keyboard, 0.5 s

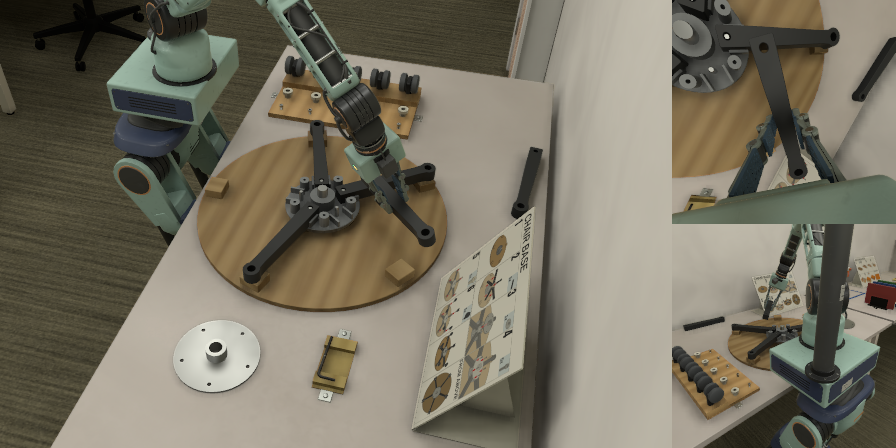R 134 992 1092, 31 93 18, 80 -36 49, 29. Base. Camera 1116, 1 70 71, 100 -1 0

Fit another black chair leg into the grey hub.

> a50 f29 s30 q8 x12
